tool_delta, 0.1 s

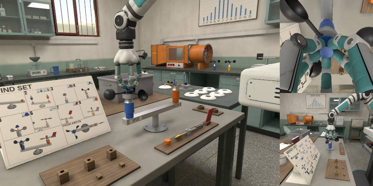R -54 138 755, 0 100 0, -23 0 -97, 19, tips 0 -18 146, 17 -6 145, 10 14 146, -10 14 145, -16 -5 146. Base. Camera 380, -1 22 97, 100 3 0

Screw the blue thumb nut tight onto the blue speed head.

R500499502500500551485t500514492i482507488m489484488r510484489l519504489 B500500500
